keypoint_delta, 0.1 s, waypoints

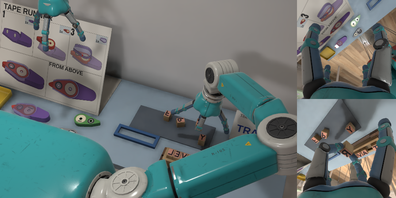R 155 893 740, -16 99 6, -31 1 -95, 22, tips 0 -18 123, 82 0 119, 0 17 123, -84 0 118. L -250 669 882, 0 100 0, 94 0 -35, 126, tips 0 73 123, 73 0 123, 0 -73 123, -73 0 123. Camera 1809, 0 73 68, 100 0 0

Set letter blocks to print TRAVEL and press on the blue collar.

R494516431496501487502500515t500505498i500500500m500493497r496500497 L500500500500499501500499500
